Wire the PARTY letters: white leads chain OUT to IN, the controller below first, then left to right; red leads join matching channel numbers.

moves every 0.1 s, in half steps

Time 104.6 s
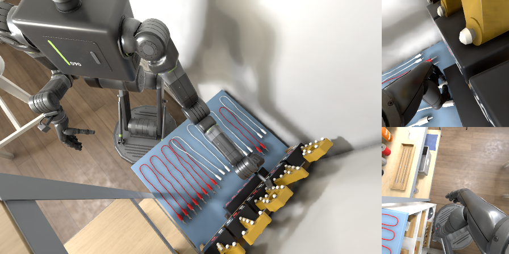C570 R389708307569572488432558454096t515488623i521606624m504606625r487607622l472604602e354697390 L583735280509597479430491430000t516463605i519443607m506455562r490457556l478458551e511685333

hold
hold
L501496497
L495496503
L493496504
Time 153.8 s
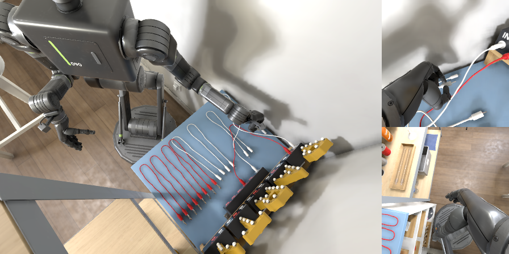C570 R389708307569572488432558454096t515488623i521606624m504606625r487607622l472604602e354697390 L589722330528591469429498430001t517465606i519445608m506455563r490457556l478459551e502692381

L497422463498490504500t501489495i502510495
L503438428499490506500t501488494i502511494
L507456406499490506500t501490495i501510495e550492413
L510472397498490504500t501494497i501506497e547486408
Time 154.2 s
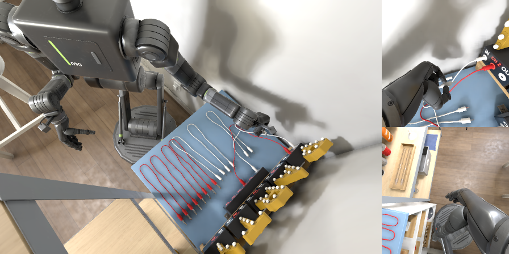C570 R389708306569572489432558454096t515488623i521606624m504606625r487607622l472604602e354697390 L589709317527591469434494425000t517465606i519445608m506455563r490457556l478459551e510691369

L512490396498490504500e536484406
L511506394498490504500e526482403
L513516407498492504500t501493496i501507496e520480415
L517518424498494501500t501491496i501508495e515480432
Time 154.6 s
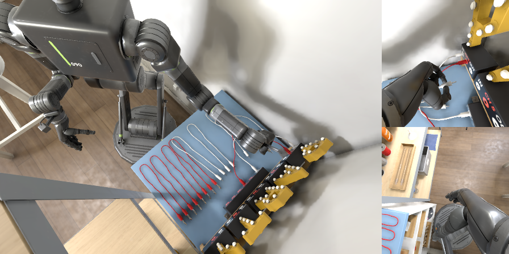C570 R389708306569572489432558454096t515488623i521606624m504606625r487607622l472604602e354697390 L592710297526592470440491421001t517466607i519445608m506455563r490457556l478459551e516687350

L515516447t501490495i501509494e512484453
L511510466t501489494i502510494
L506504484t501490495i502509495
Lt500493497i501506497
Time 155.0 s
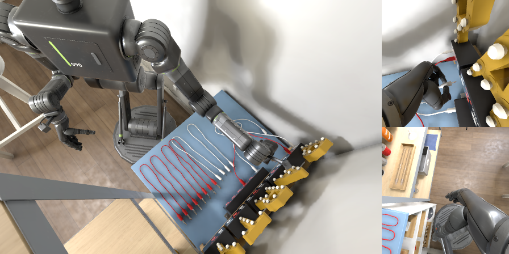C570 R389708306569572489432558454096t515488623i521606624m504606625r487607622l472604602e354697390 L595713289527592470441491420001t517466606i519445608m506455563r490457556l478459551e517684343

L499498498
Lt501493497
hold
hold
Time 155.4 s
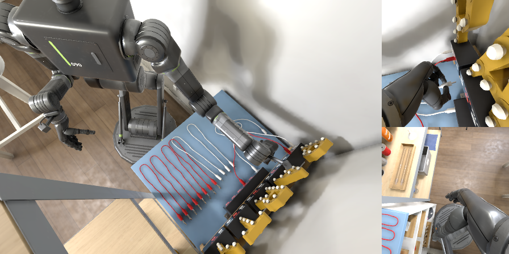C570 R389708307569572489432558454096t515488623i521606624m504606625r487607622l472604602e354697390 L595713289527591470441491420001t517466607i519445608m506455563r490457556l478459551e517684342

hold
L501498494501504502500
L505498489501508504500
L510498486501510504500
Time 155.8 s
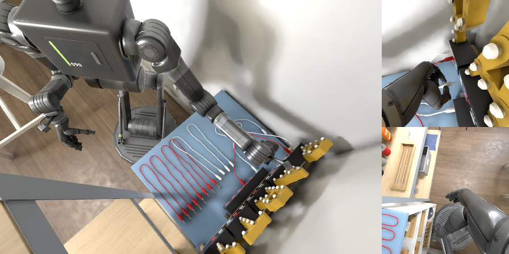C570 R389708306569572488432558454096t515488623i521606624m504606625r487607622l472604602e354697390 L596713288525592469439490422001t517466607i519445608m506455563r490457556l478459551e518684342

L509498489502508503500
L507498488501506502500
L505496489
L503496493
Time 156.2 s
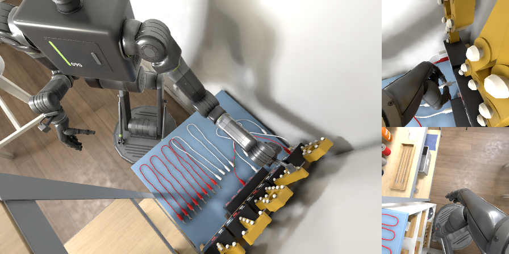C570 R389708306569572488432558454096t515488623i521606624m504606625r487607622l472604602e354697390 L597713286522593469436490424001t517466607i519445608m506455563r490457556l478459551e520682341

hold
hold
hold
L502498496t501491496i502507496
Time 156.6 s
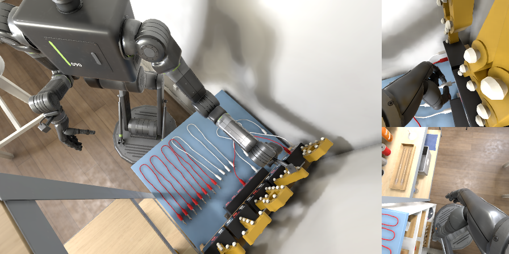C570 R389708307569572488432558454096t515488623i521606624m504606625r487607622l472604602e354697390 L598713286522592469435490424001t517466607i519445608m506455563r490457556l478459551e520682340

L504498492t502487493i503512493m500500501r500500501l500500501
L507494488t502484491i503514490
L509494484t503482490i504516489
L507496486t503479487i504518486r500500499l501500500
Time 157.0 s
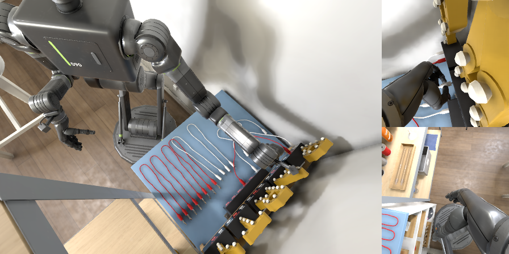C570 R389708307569572488432558454096t515488623i521606624m504606625r487607622l472604602e354697390 L599713284521593469436489424000t516465606i519445608m506455563r490457557l478458552e521681339

L504498485t504477485i505521484m500500499
L507500486t505475482i506523481
L508500487t505473480i506526478
L508498490t506471477i507527475
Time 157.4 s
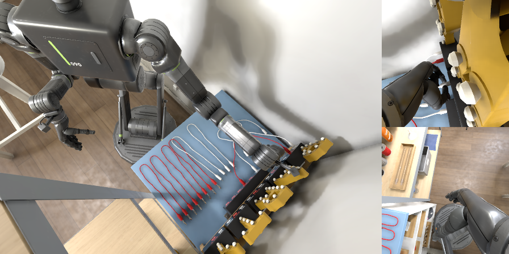C570 R389708307569572488432558454096t515488623i521606624m504606625r487607622l472604602e354697390 L600713283522593469436490424000t516464606i519444608m506455563r490457556l478458551e522680337

L508496490
hold
Lt507472478
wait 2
L502498499
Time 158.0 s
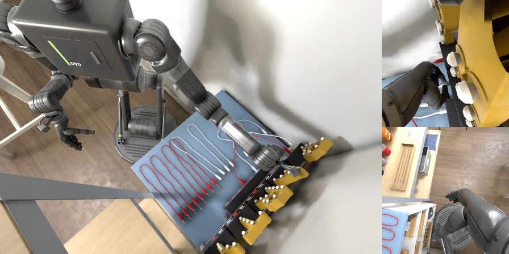C570 R389708307569572488432558454096t515488623i521606624m504606625r487607622l472604602e354697390 L600713283522593469436490424000t515463606i518443608m506455563r490457556l478458551e522679337

L496498505
L494498506
hold
hold
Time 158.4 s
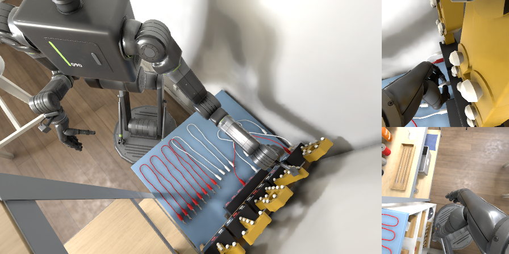C570 R389708306569572489432558454096t515488623i521606624m504606625r487607622l472604602e355697390 L600713283522592468435490425000t516463606i519444608m506455563r490457556l478458551e521681338

Lt504478484i505523482
Lt502492495i502509495
Lt499500500i500499500
Lt499501500
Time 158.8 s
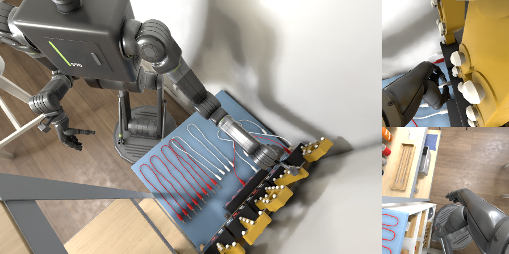C570 R389708306569572489432558454096t515488623i521606624m504606625r487607622l472604602e354697390 L600713284522592469435490424000t517465607i520444608m506455563r490457556l478458551e521681338

Lt499501500i499498500
Lt500502499i500498500
Lt500505500i499494499m500500502r500501501l500501501
Lt501508500i499492499m500501506r500503503l500502504
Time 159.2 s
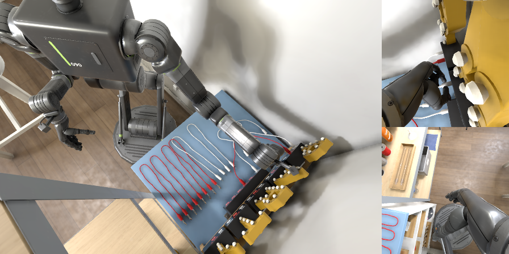C570 R389708307569572489432558454096t515488623i521606624m504606625r487607622l472604602e354697390 L600713284522592469436490424005t516468606i519440608m506455563r490458556l478459551e521681338

Lt501505500i499494499m500502507r500502506l500501503
Lt501501500i500498500m500501507r500500505l501501506
Lm500500506r500500503
Lr500500502l501501504
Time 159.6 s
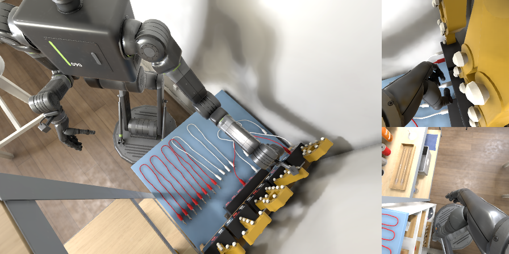C570 R389708307569572489432558454096t515488623i521606624m504606625r487607622l472604602e354697390 L600713284522592469436490424011t517472607i518435608m506457572r490459562l479461557e521681338

Lr500500502l500500502
L496490501m500500501r500500502
L492480506r500500502
L490472521502494499500r500500502
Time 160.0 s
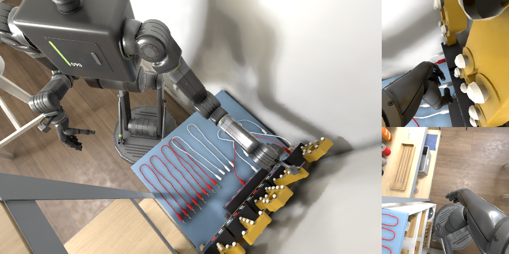C570 R389708306569572489432558454096t515488623i521606624m504606625r487607622l472604602e354697390 L599711285522592469436490424011t518471607i518435608m506457574r490460565l478461559e521681339

L487470538502488499500
L485476563502478496500r500500501
L485486582504470495500e489518541
L489496594504464495500e488518544
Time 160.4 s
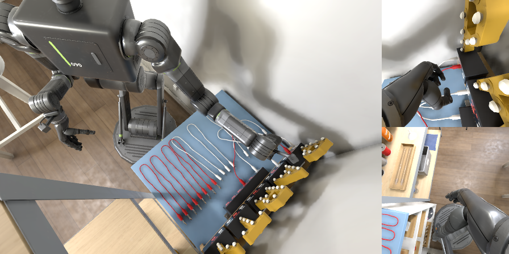C570 R389708306569572489432558454096t515488623i521606624m504606625r487607622l472604602e354697390 L597707297528592474447492416011t517471607i518435608m506457574r490460566l478461559e519684345

L491500595504464495500e488516539
L497508593506462494500e486514533
L505516593506462494500e488510529
L507526589506464494500e491508526
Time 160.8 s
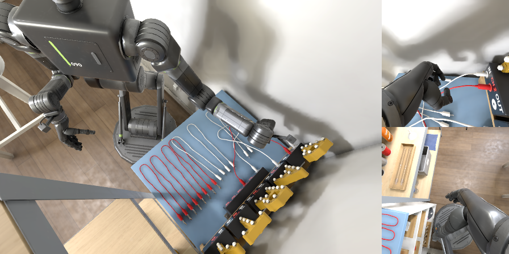C570 R389708307569572489432558454096t515488623i521606624m504606625r487607622l472604602e354697390 L597709317537591484470496405011t517471607i518435608m506457574r490460566l478461559e517687352

L506534585507466496500e491508526
L501552569505472497500
L497568550503480498500
L499572527502488499500
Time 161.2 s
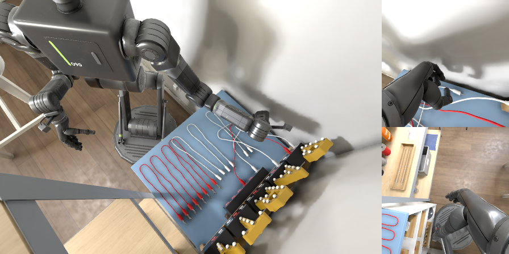C570 R389708307569572489432558454096t515488623i521606624m504606625r487607622l472604602e354697390 L598717332541591494488499401011t517471607i518435608m506457574r490460566l478461559e513689356

L506566508502494499500
L509548496
L508532494
L504514495
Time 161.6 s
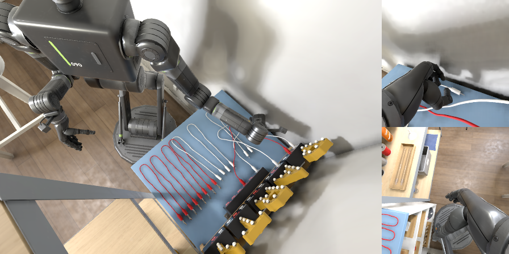C570 R389708306569572489432558454096t515488623i521606624m504606625r487607622l472604602e354697390 L599730334542591497492500400011t517471607i518435608m506457574r490460566l478461559e513689354

hold
hold
hold
hold
L507506493t500501500i499499500
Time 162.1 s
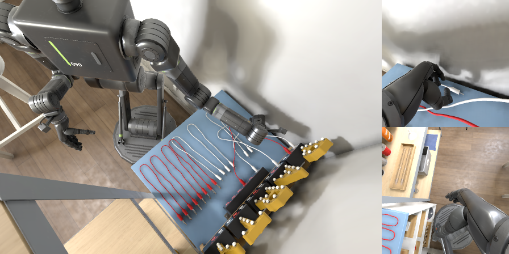C570 R389708307569572488432558454096t515488623i521606624m504606625r487607622l472604602e354697390 L600731333542591497492500400011t517471607i518435608m506457574r490460566l478461559e513689354

L516514487
L521520481
L519524482
L516524484
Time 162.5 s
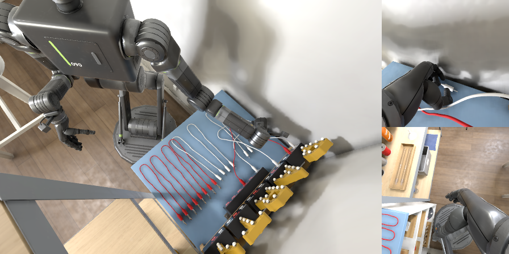C570 R389708306569572489432558454096t515488623i521606624m504606625r487607622l472604602e354697390 L604735331542591497492500400012t517472607i517434608m506457574r490460566l478461559e516687350

L508520490
L503512493500504500500
L498508497500510500500
L492504496500520500500
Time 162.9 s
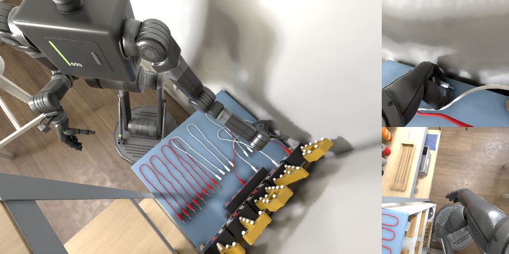C570 R389708306569572488432558454096t515488623i521606624m504606625r487607622l472604602e354697390 L605739329542591496489500401012t517472607i517434608m506457574r490460566l478461559e517686349

L487500494500530500500
L486498493500536500500e477518556
L486498493499538498500
L486498493499540498500
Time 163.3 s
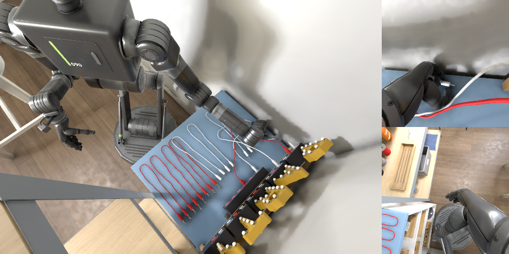C570 R389708307569572489432558454096t515488623i521606624m504606625r487607622l472604602e354697390 L603739328540591486467500406012t518472606i517434608m506457574r490460566l478461559e513690358

L487498494500540500500
L488498496502538499500
L489498498502536499500
L494498499500528500500
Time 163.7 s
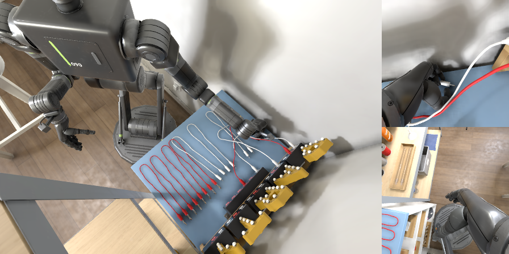C570 R389708307569572489432558454096t515488623i521606624m504606625r487607622l472604602e354697390 L601739327535591477445500417012t518472606i517434608m506457574r490460566l478461559e509691369

L501498502500520500500
hold
hold
hold
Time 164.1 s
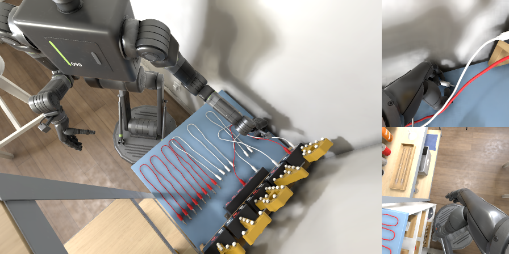C570 R389708307569572489432558454096t515488623i521606624m504606625r487607622l472604602e354697390 L601739327532591473435500424012t518472606i517434608m506457574r490460566l478461559e509691372

L497500499500510500500
L497500502500518500500
L493500504500522500500t499501500
L495500503500520500500
